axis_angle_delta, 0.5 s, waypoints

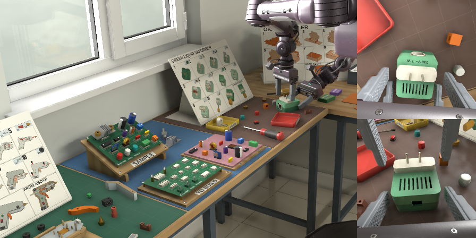R 450 -86 765, 20 87 -45, 97 -22 0, 84. L 461 -39 810, 0 0 -100, 97 -23 0, 84. Base. Camera -827 1508 1478, 75 -56 -36, -62 -78 -6

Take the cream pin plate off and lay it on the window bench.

right position: 0.4 1.8 -0.7; rotation: 0.24 0.13 -0.96 0.5
left position: 0.0 -0.1 0.0
base: 0.0 0.0 0.0
